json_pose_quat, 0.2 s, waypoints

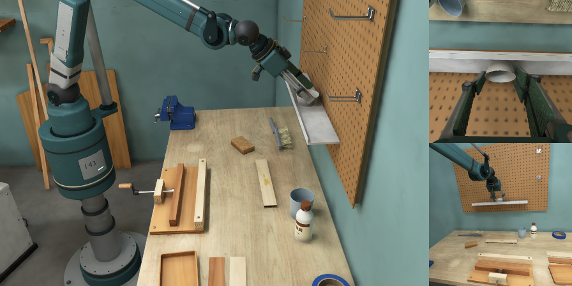R 935 505 391, 48 48 -73, -71 70 0, 77. Camera 1638 -578 992, -63 57 -53, 69 72 -6
{"arm": {"position": [0.935, 0.505, 0.391], "rotation": [0.339, -0.358, 0.859, 0.139], "gripper": 0.077}}

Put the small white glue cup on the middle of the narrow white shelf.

{"arm": {"position": [0.936, 0.505, 0.391], "rotation": [0.337, -0.358, 0.859, 0.139], "gripper": 0.107}}
